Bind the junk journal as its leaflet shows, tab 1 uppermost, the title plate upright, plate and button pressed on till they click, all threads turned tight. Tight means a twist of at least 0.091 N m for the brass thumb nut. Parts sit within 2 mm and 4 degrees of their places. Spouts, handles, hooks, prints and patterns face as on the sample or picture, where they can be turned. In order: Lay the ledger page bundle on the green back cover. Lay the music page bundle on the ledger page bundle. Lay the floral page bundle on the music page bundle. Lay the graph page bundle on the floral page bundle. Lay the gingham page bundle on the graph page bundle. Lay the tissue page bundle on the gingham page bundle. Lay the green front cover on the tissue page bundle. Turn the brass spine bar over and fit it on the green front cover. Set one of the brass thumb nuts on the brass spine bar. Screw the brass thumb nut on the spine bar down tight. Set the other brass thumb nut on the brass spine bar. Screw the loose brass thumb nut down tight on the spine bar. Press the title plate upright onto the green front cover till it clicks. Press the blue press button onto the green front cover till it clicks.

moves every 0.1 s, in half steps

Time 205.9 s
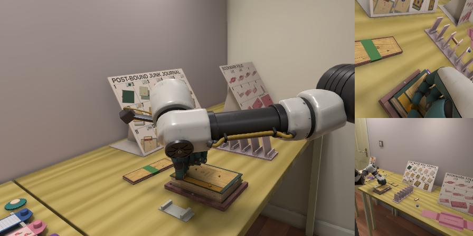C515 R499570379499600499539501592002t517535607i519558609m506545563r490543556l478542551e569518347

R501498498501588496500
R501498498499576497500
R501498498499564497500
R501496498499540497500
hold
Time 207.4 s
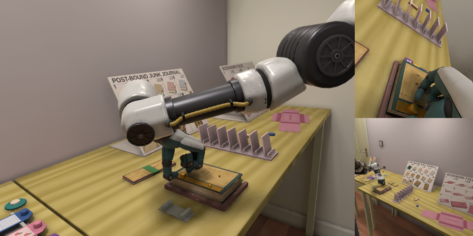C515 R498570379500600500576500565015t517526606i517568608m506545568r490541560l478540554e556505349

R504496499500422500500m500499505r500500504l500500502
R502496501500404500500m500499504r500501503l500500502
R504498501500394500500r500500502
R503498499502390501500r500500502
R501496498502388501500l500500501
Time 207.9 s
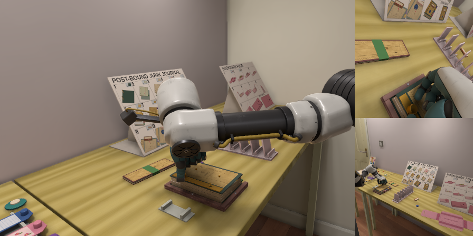C515 R499570379500600499506501600013t517527606i517567608m506544574r490541565l478540558e578523348

R500496500500390500500r500500501
R500496500499392502500l501500501
R500498500499390502500
R501496498499390502500
R498496499499390502500l500499501
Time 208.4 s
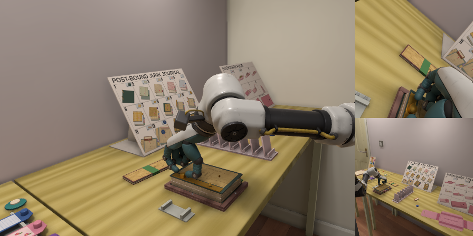C515 R499570379501600500427501569013t517527606i517567608m506544574r490541566l479540559e597532358

R499496497499390502500
R499498497500390500500
R499498497498390499500
R497496497498390499500
R499496497498392499500
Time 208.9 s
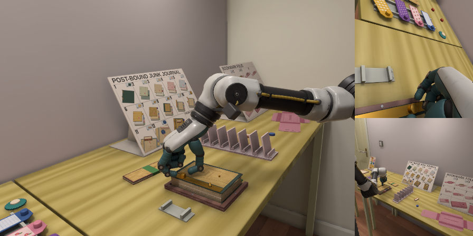C515 R498570379500600501404501470013t517527606i517567608m506544574r490541566l479539560e599528380

R499496496498394499500
R499496496496394499500
R499496496496392499500
R501496498496392499500
R501496496498396499500
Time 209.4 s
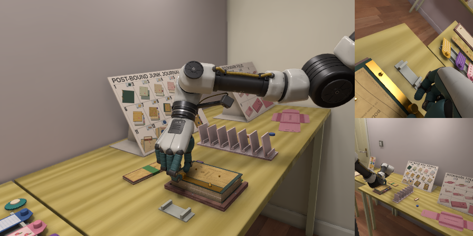C515 R498571379500600501459501409013t517527606i517567608m506544574r490541566l479539560e580517385

R501494496498408499500
R502494494500424500500
R503494497501436498500
R505494498501446498500
R505492498500466500500
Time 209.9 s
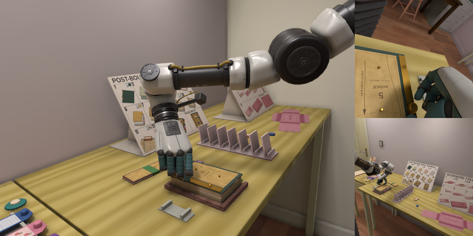C515 R498571378500600500527500404013t517527606i517567608m506544574r490541566l479539560e558502374

R505494498
hold
hold
Rt500505500i500495500
R503496499500502500500
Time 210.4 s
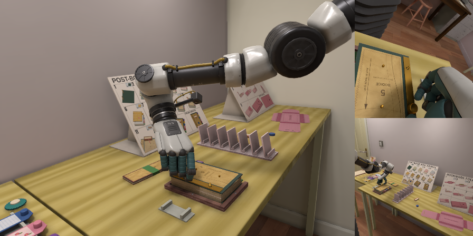C515 R498571378500600500537500407013t517527606i517567608m506544574r490541566l479539560e556500373

R503496499500504500500i500495500
R504496499500506500500i500495500
R504496499500514500500t500501500i501495500
R504496499500528500500t500502500i500495500
R503496499502548501500t500503500i500499500
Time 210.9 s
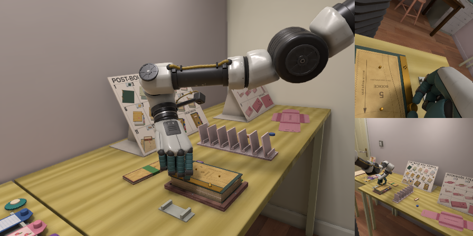C515 R498571378500600500526500403004t517533606i518559608m506544574r490541566l479539560e560504376

R502496501502566501500t501503498i501496497
R502496501500580500500t502513493i503487492m500500498r500500498l500501498
R503496499498588499500t503521487i505479485m500500497r500500497l501500497
R503496499497592501500t504523485i504477483m500500497l501500497
R505498498499594502500t504524484i503476482m500500497r500500497l501501497
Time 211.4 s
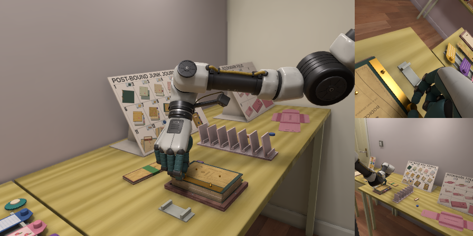C515 R498570379501600500460500409002t517534606i519559608m506544571r490541563l479539557e582518386

R503498499500596500500m500500497r500500497l501500497
R503498499500596500500m500500497r500500497l500500498
R503498499500594500500m500500497r500500497l500500498
R503498499502594501500
R501498498502572501500m500500497r500501497l500501498
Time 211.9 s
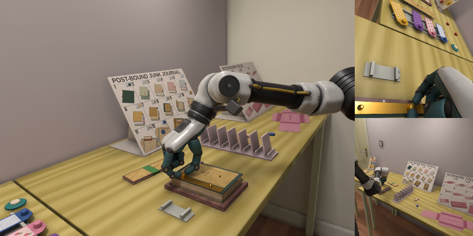C515 R498570379501600499405500467001t518535606i518558609m506544566r491540559l479540553e599527382

R501498498502538501500
hold
Ri506476481m500501498r499501499l500501499
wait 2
Rr500501499
hold
R498500499
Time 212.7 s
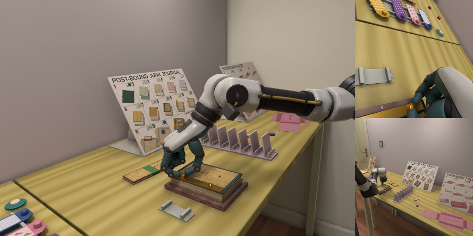C515 R498570379500600500401500483002t518535606i518558609m506545563r490543556l478541551e601529378

hold
hold
R500500500500506500500
R500500500500540500500
R502500501500576500500
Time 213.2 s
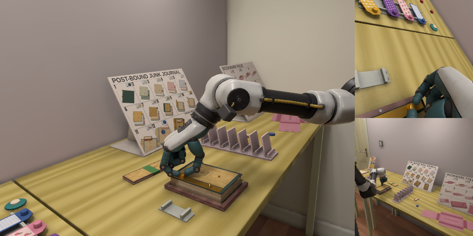C515 R498570379500600499400500500002t519535606i518558609m506545563r490543556l478541551e601530376

R503500499501596498500
R503500499501600498500
R501500498503602499500
R501500498502596501500
R501500498502562501500
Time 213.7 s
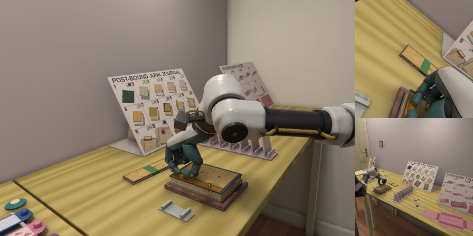C515 R499570379500600499432500573002t518534606i518558609m506545563r490543556l478541551e596532356

hold
R500500500501506498500
hold
hold
R500500500500540500500
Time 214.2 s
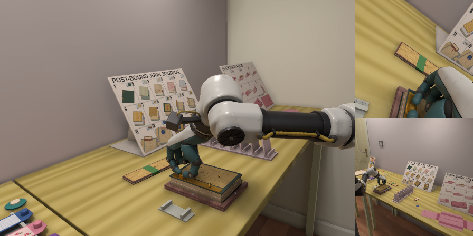C515 R499570379500600499437500578002t518534606i518558609m506545563r490543556l478541551e594531354

R500500500500580500500
R501500498503600499500
R501500498503600499500
R500500500501602498500
R500500500501596498500
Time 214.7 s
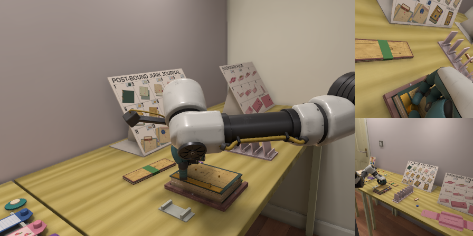C515 R498570379499600500516500599002t514534606i518559609m506545563r490543556l478541551e577523347

R502500501501562498500
R504500501501528498500
hold
hold
hold
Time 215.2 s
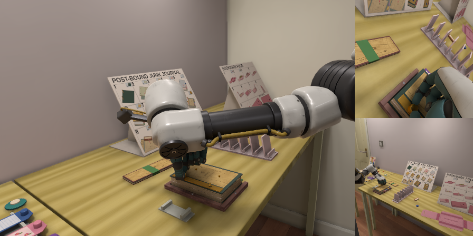C515 R499570379500600500535500594002t513535606i518558609m506545563r490543556l478541551e570518347

R500500500500528500500
R501500498500558500500
R501500498500574500500
R501500498500572500500
R503500499500548500500
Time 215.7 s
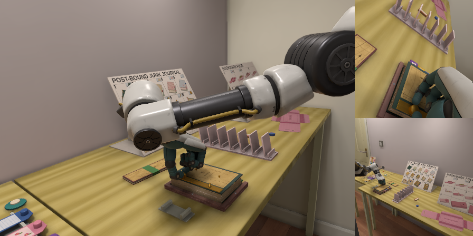C515 R498570379500600500574500567001t510535606i519558609m506545563r490543556l478541551e558507348

hold
Rt512523484
hold
hold
Rt507513493i502486492
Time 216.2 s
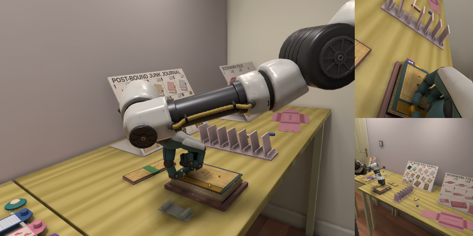C515 R498570379500600500577500564001t511535606i519558609m506545563r490543556l478541551e556504349

R503500497498500499500t499500500i500499500
R503500499500498500500t499498500i499502500
R500500500500494500500t498495501i498505500
R503498499500488500500t501491501i498510499m500499503r500499502l500499502
R503496499500482500500t505491501i498508499m500499506r500497503l500499504
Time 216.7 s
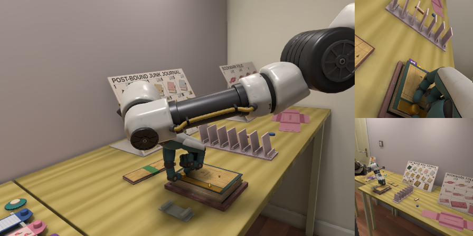C515 R498571379500600500573500568012t510528607i518565608m506544564r490542557l478541552e557505349

R505496498500466500500t506497499i499504499m500500506r500498506l500499503
R503496497500448500500t505501499m500500506r500499504l501499505
R503498497500424500500i500499500m500500505l501499504
R501498498499406502500m500500504r500500502l501499504
R503500499499396502500t501500500r500500502l500500502
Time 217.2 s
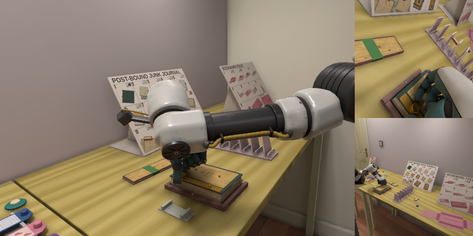C515 R498571379500600499530501595013t516527606i517567608m506544573r490540562l479539558e571519347

R503498499502400501500r500500502
R503496499502434501500m500500501r500500502
Rr500500502
hold
hold
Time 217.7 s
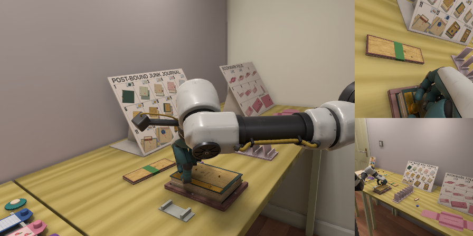C515 R498571379500600500483500599013t517527606i517567608m506544574r490540566l478539559e583526348

Rt500505500i500495500
hold
R503496499500502500500i501495500
Ri501495500
R501498498500504500500i501495500
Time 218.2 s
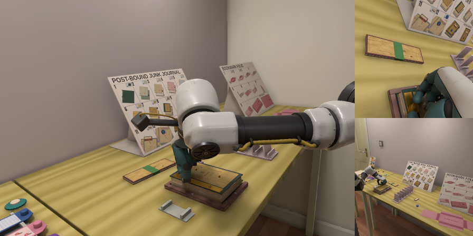C515 R499571379500600500484500599005t517532606i518560608m506544574r490540566l478539559e583526348

R501498498500506500500t500502500i500495500
R503496499500516500500t501503500i500501500
R503496499500526500500t501503499i501496498
R503498497502546501500t502513493i503487492m500500497r500501498l501500498
R501498498502564501500t503521487i505479485r500500497
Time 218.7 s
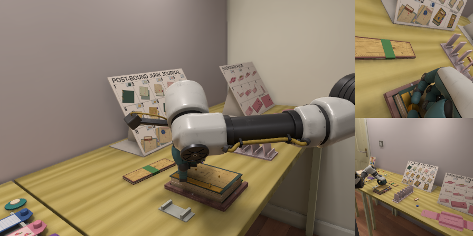C515 R499571379500600500504500600002t517534606i521558608m506544573r490540565l479539559e578524347

R501496496500574500500t504523485i503477483m500500497r500500497l501500497
R501496498500570500500t504524485m500500497r500500497
R503496497501546498500i504476482m500500497r500500497l500500498
Rt507524484m500500497r500500497l500500498
Rm500500497r500500497l500500498
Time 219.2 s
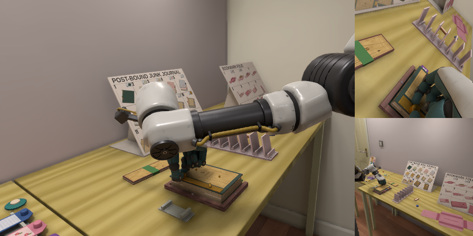C515 R498571379500600501547499588002t514535606i519558609m506544568r490540560l479540555e566515347

hold
Ri505476481m500500497r500501497l500501498
R505498498497508501500
R506498496497524501500
R506498496500538500500m500501498r499501499l500501499
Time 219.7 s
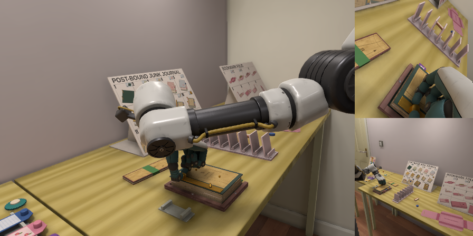C515 R498571378500600500553500585002t515534606i519558609m506544564r490541557l479540552e564513347

R506498496500546500500
R506498496498538499500
R506498496498522499500r500502499l500501499
hold
hold
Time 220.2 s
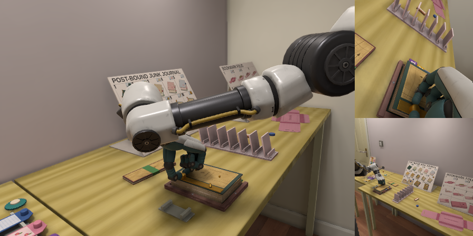C515 R498571378500600500573500569002t515534606i519558609m506545563r490543556l478542551e558506348

hold
R506498496500518500500
R506498496500534500500
R506498494498530499500
hold
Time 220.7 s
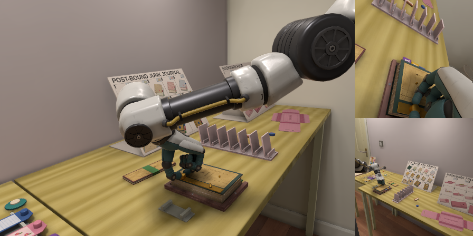C515 R498571378500600501583499556002t514534606i519558609m506545563r490543556l478542551e553500349

hold
hold
R504498495t504513493i502486492
R503498497t500501500i500499500
R503498497499496502500t499498500i499502500
R503498499499494502500t499495501i499504500
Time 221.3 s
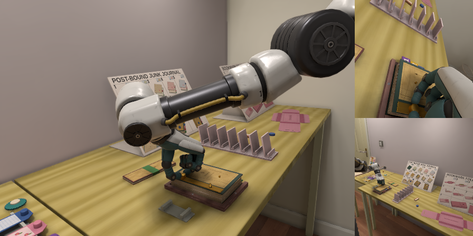C515 R499571378501600500583500556004t515533607i519559609m506545563r490543556l478542551e553500349

R503496499500488500500t500492499i498509499m500499503r500499502l500499501
R501492498500482500500t502493500m500499507r500496504l501498505
R501494498499466502500t503498499i499504499m500498507r500499505l500499503
R503496499499448502500t502501500m500500506r500499503l501499505
R504496499500426500500m500500505r500501504l500500503
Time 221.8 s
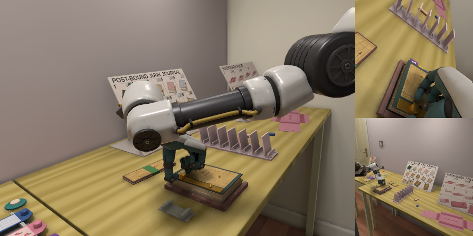C515 R498571378500600499567500574013t517527606i518567608m506543571r490541561l478540555e560509348

R502496501502410501500
R502496501502402501500r500501503l500500502
R502498501500398500500r500500502
R500496500500398500500
R500498500499400502500r500499501l501499501
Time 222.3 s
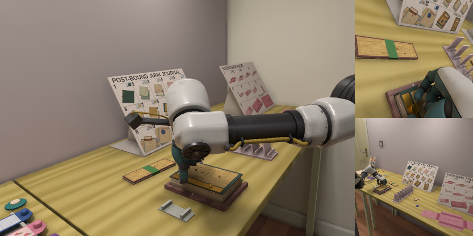C515 R498571378501600499490501599013t517527606i518567608m506543574r490541565l478540559e581525348

R501498498501400503500r500499501
R503498499502400501500
R501498498500400500500
R499498497500402500500
R499498497499400502500
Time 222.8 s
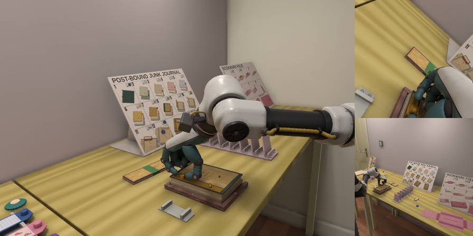C515 R498571378501600500417500556013t517527606i518567608m506543574r490540566l479539559e598532358

R501498498499406502500
R501498498497438501500
hold
R499498497498496499500
R501496498
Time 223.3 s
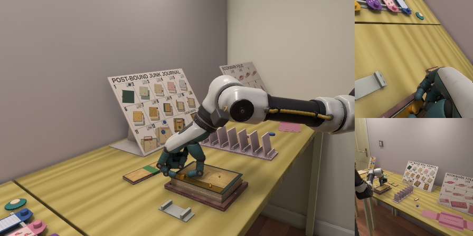C515 R498571378500600500401500514013t517527606i518567608m506543574r490540566l479539559e601532369

hold
Rt501505500i500495500
R504498501
R504498501500502500500i500495500
Ri500495500
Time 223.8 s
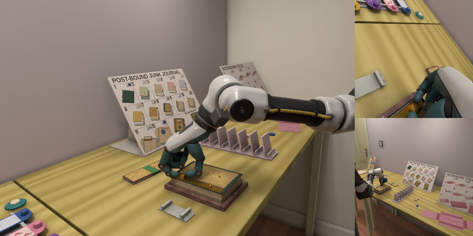C515 R498571379500600500401500515006t518532606i518562608m506543574r490540566l479539559e601531370

R501496498500504500500t500501500i501495500
Rt500502500i501495500
R501498498500510500500t500502498i501496498
R503498499502520501500t501512493i502488492m500500498r500500498l500500498
R503498497503542499500t503521487i504481485m500500497r500500497
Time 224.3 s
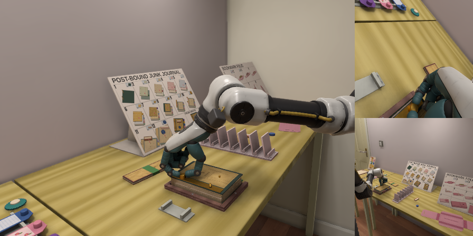C515 R498571379500600500403500523003t517533606i518558608m507543573r490540565l479539559e601532368

R503496497501570498500t503523486i505479483m500500497r500500497l501500497
R503498497500592500500t505524485i506476483m500500497r500500497
R503498497500600500500m500500497r500500497l501501498
R503498497500580500500m500500497r500500497l500500498
R503498499503542499500t508524484m500500497r500500497l500500498
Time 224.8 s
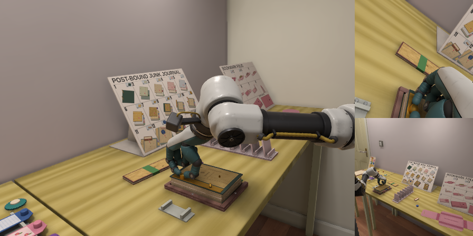C515 R498571379500600499440500580002t513534606i519558608m507543568r490540560l479540555e594531353

hold
Rt509524483m500500497r500501498l500501498
hold
R505500498500506500500
R505500498498530499500m500501498r499501498l500501498
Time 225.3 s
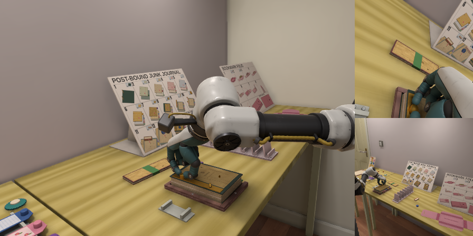C515 R498571379500600500445500584001t513534606i518558609m507543565r490541558l479540553e592531352

R505500498498558499500
R505500498501572498500
R505500498501572498500t510524483m500501499r500502499
R505500498500548500500
R505500498500522500500
